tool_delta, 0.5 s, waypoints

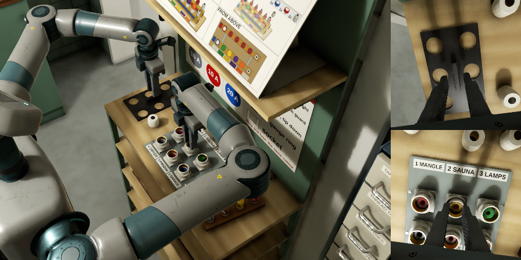R -24 1147 905, 3 100 2, 55 0 -83, 24. L -161 1148 1145, 1 100 0, 54 0 -84, 30. Base. Camera 1202, -1 77 64, 100 1 0

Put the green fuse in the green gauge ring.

R518565472499499501516 L500500500500500500500 B500500500
